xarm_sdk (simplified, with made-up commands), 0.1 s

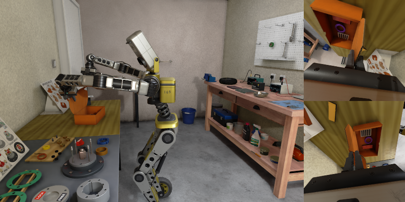R 574 -119 267, 13 28 -95, -99 -1 -13, 6. L 601 92 183, -1 -64 -77, 100 0 -2, 4. Base. Camera -21 1435 514, 5 -97 -24, -100 -4 -1
right.set_servo_cartesian([574.3, -118.9, 266.5, -172.0, 15.8, -87.2])
right.set_gripper_position(47)
left.set_servo_cartesian([601.1, 92.1, 183.4, -178.4, 39.9, 91.3])
left.set_gripper_position(33)
base.move(0.0, 0.0, 0.0)

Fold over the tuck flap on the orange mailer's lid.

right.set_servo_cartesian([591.8, -165.5, 257.5, -177.3, 17.7, -88.8])
right.set_gripper_position(309)
left.set_servo_cartesian([602.0, 99.2, 183.6, -179.0, 37.7, 91.4])
left.set_gripper_position(152)
base.move(0.1, 0.0, 0.0)
